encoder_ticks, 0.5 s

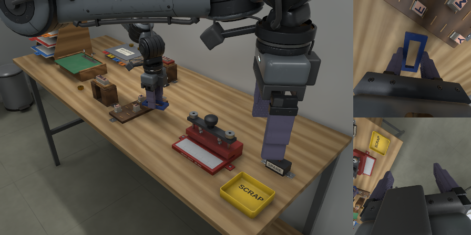R joints 21 8 5 80 26 -103 -33, 536 -372 364, 0 0 -100, 0 -100 0, 94. L joints -8 18 -30 74 -20 -56 28, 266 195 72, 0 0 -100, 37 93 0, 41. Torso joints 786. Base. Camera 442 -745 618, -9 84 -54, 100 10 -2
2290,2139,2106,2956,2338,875,1676,94,1952,2252,1706,2886,1826,1416,2362,41,786,0,0,2048

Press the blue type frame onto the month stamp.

2289,2139,2106,2956,2338,876,1677,94,1720,2448,1729,3176,1803,1431,2374,31,786,0,0,2048
